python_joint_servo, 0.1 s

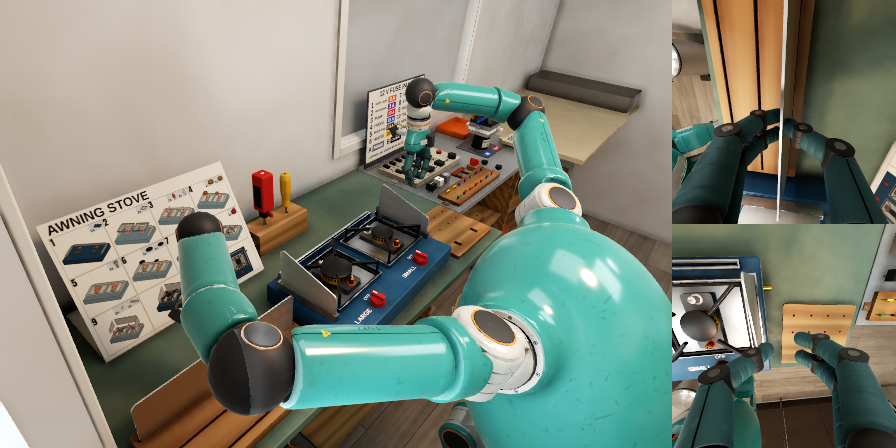R joints 140 93 -87 111 -69 105 -39, 443 -327 211, -4 -12 -99, -5 -99 12, 22, tips 0 -20 146, 12 19 146, -12 19 147. L joints 131 87 -98 98 -70 90 29, 500 338 113, -12 2 -99, 99 -12 -12, 0, tips 0 6 144, 12 -7 146, -12 -7 147. Torso joints 347. Base. Camera 47 699 752, 44 -71 -55, -83 -56 5
right.servo_j([2.437, 1.623, -1.524, 1.933, -1.203, 1.838, -0.686])
right.gripper.move(0.022)
right.move_thumb(0.000, -0.020, 0.146)
right.move_index(0.012, 0.019, 0.146)
right.move_middle(-0.012, 0.019, 0.147)
left.servo_j([2.292, 1.522, -1.715, 1.717, -1.219, 1.575, 0.509])
left.gripper.move(0.000)
left.move_thumb(0.000, 0.006, 0.144)
left.move_index(0.012, -0.007, 0.146)
left.move_middle(-0.012, -0.007, 0.147)
torso.move(0.347)
base.move(0.000, 0.000, 0.000)

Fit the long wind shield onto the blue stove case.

right.servo_j([2.437, 1.624, -1.524, 1.935, -1.203, 1.837, -0.686])
right.gripper.move(0.023)
right.move_thumb(0.000, -0.021, 0.146)
right.move_middle(-0.012, 0.020, 0.147)
left.servo_j([2.318, 1.523, -1.696, 1.703, -1.205, 1.620, 0.508])
left.move_thumb(0.000, -0.026, 0.121)
left.move_index(0.012, 0.018, 0.131)
left.move_middle(-0.012, 0.021, 0.130)
